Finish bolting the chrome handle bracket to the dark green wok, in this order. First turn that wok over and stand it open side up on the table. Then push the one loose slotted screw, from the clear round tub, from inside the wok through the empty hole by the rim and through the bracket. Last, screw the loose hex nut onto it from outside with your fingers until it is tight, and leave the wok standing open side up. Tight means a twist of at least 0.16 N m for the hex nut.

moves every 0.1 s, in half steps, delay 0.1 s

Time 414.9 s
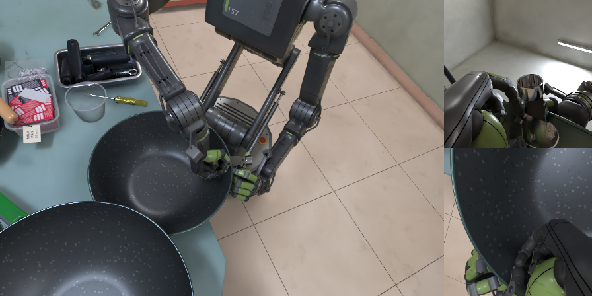C557 R530667338587549499452584477000t518537605i519553607m507544567r490542560l478540554e461614411 L529668336411454500466566567000t513463605i524445608m507456575r490459567l479459560e600682407

Lt498499500i502500500
Lt496502500i503498500
L500496503500500500500i503497499
Lt501503499i500496499
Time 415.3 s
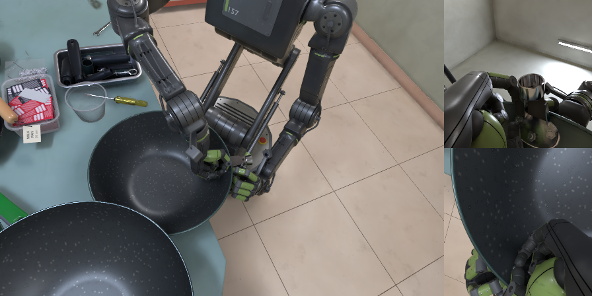C557 R530667338587549499452585477000t518537605i519553607m507544567r490542560l478540554e461614411 L528668336411454500466566567000t510462605i526445608m507456575r490459567l479459560e600682407

Lt506503500i495496500
Lt509503499i491496500
L498498501t508501500i492498500
Lt505499500i496501500
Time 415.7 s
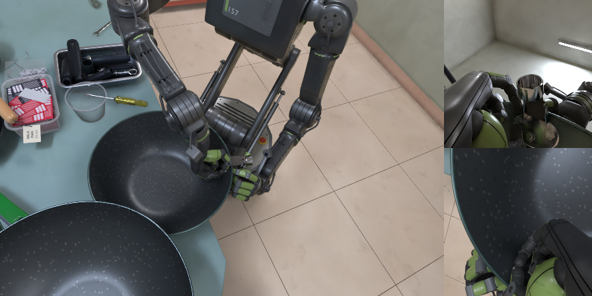C557 R530667338587549499452584477000t517537605i519553607m507544567r490542560l478540554e461614411 L529668336411454500466566567003t514466605i522439607m507456575r490459567l479459560e600682407

Lt501497500i499505500
Lt500495499i501507499
Lt499495499i501506499
hold
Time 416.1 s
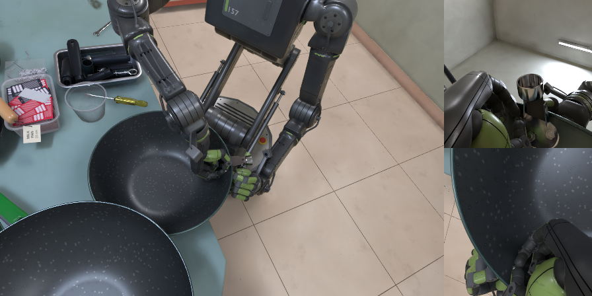C557 R530667338587549499452584477000t517537605i519553607m507544567r490542560l478540554e461614411 L528668336411454500466566567000t518465605i518443607m507456575r490459567l479459560e600682407

Lt499496498i501504498
Lt498496498i502504498
Lt498495498
Lt497495498i503505498
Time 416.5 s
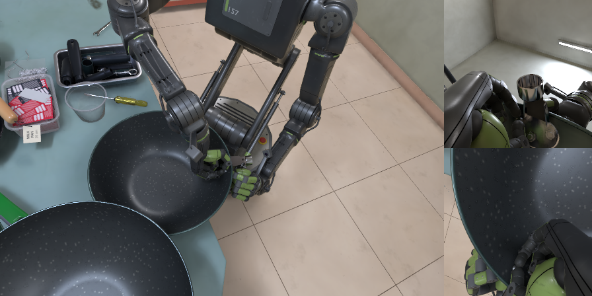C557 R530667338587549499452584477000t517537605i519553607m507544567r490542560l478540554e461614411 L528668336411454500466566567000t517464605i519443608m507456575r490459567l479459560e600682407

hold
Lt498494498i502506498
hold
Lt497498500i501501500
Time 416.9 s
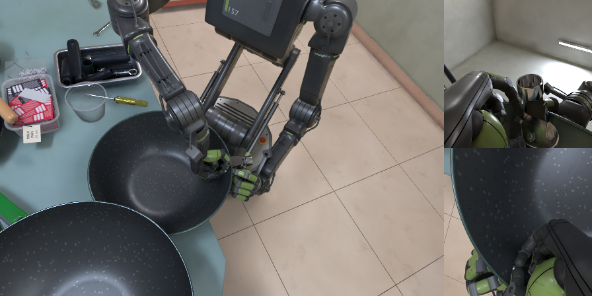C557 R530667338587549499452585477000t517537605i519553607m507544567r490542560l478540554e461614411 L528668336411454500466566567000t513463605i524445608m507456575r490459567l479459560e600682407

Lt496501500i503499500
Lt496502499i504497499
Lt499502499i501496499
Lt504503500i497496500
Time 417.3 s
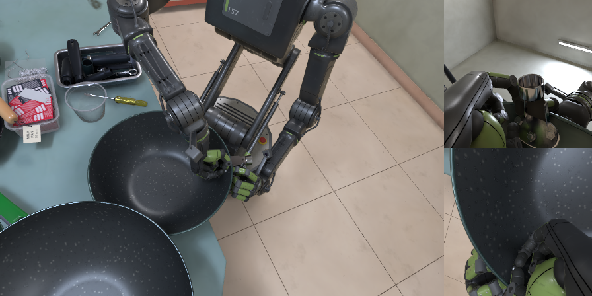C557 R530667338587549499452585477000t517536606i519554608m507544567r490542560l478540554e461614411 L528668336411454500466566567000t508463605i527444608m507456575r490459567l479459560e600682407

Lt508503500i492496500
Lt509502500i492497500
Lt506500500i494500500
Lt503498500i498504500
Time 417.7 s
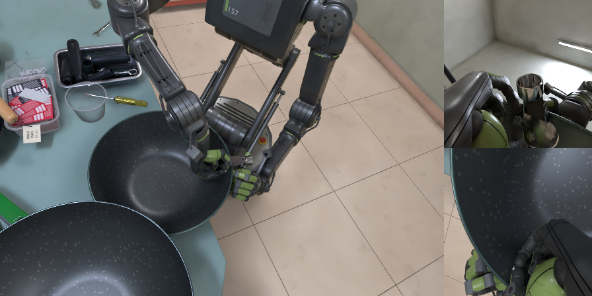C557 R530667338587549499452584477000t517536606i519554608m507544567r490542560l478540554e461614411 L528667336411454500466566567004t516466605i520439607m507456575r490459567l479459560e600682407

Lt501496499i501507499
Lt500495499i501507499
Lt499496499
hold
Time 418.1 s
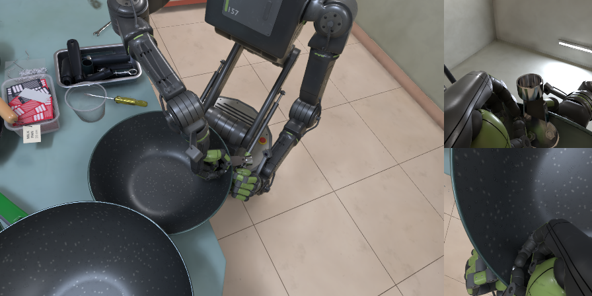C557 R530667338587549499452584477000t517536606i519554608m507544567r490542560l478540554e461614411 L528668336411454500466566567001t518465605i519443608m507456575r490459567l479459560e600682407

Lt498495498i502505498
Lt498495498
Lt497495498i503505498
Lt498495498
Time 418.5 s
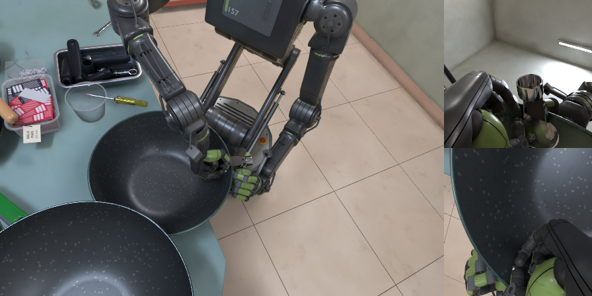C557 R530667338587549499452584477000t517536606i519554608m507544567r490542560l478540554e461614411 L529668336411454500466566567000t516464606i520443608m507456575r490459567l479459560e600682407

Lt498494499i502505498
Li501505498
Lt499494498
Lt497500499i503500499
